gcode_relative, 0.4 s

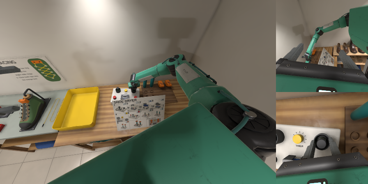R 707 -282 103, 29 -7 -95, -23 -97 1, 40. L 430 204 662, -10 -99 -11, -92 13 -37, 110. Base. Head -27 52. Camera 123 -34 859, 55 -28 -79, -46 -89 0

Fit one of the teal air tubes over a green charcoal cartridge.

T1 G91 G1 X-4.6 Y0.0 Z17.8 A0.0 B0.0 C0.0 S61.4
